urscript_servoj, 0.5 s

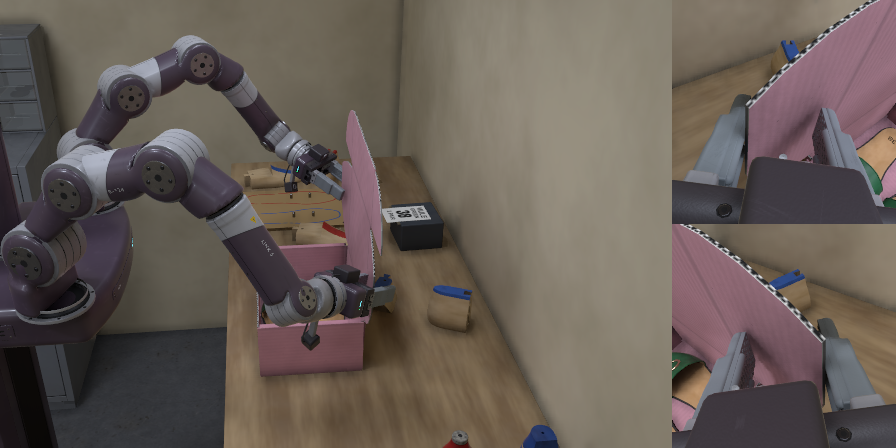R joints 21 36 25 86 -79 -60 34, 612 -201 228, 69 64 -34, 68 -73 1, 51. L joints 23 37 24 85 -81 -61 36, 613 212 228, 68 -65 -34, -69 -73 0, 50. Torso joints 715. Base. Camera 421 -1293 949, 10 88 -47, 99 -11 0
servoj([0.3742, 0.6219, 0.4441, 1.4976, -1.3871, -1.0410, 0.5999]) # right
rq_move(118) # right
servoj([0.3982, 0.6451, 0.4262, 1.4793, -1.4224, -1.0562, 0.6202]) # left
rq_move(120) # left
set_torso([0.715])
set_base([0.000, 0.000, 0.0000])

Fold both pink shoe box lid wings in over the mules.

servoj([0.3296, 0.4593, 0.5583, 1.6702, -1.0848, -0.9736, 0.4198]) # right
rq_move(119) # right
servoj([0.3602, 0.4762, 0.5369, 1.6579, -1.1421, -0.9773, 0.4456]) # left
rq_move(121) # left
set_base([0.000, 0.000, 0.0002])
